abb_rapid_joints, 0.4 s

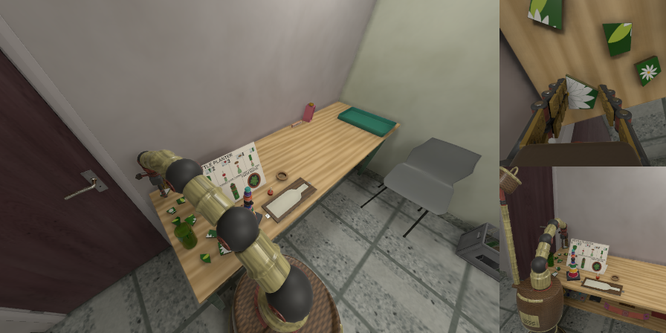R joints -10 55 11 51 0 57 120, 843 136 68, 9 1 -100, -93 36 -8, 49. Torso joints 176. Base. Camera 47 141 890, 54 -46 -71, -64 -77 1
MoveAbsJ [-9.5,55.1,11.2,51.3,-0.3,56.8,120.5], vmax, fine, tool0;
g_MoveTo 49.1;
Set_torso [176.0];
Set_base [0.0,0.0,0.0];

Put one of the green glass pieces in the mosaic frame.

MoveAbsJ [-9.5,34.1,20.4,70.0,-0.8,28.5,106.2], vmax, fine, tool0;
g_MoveTo 45.0;
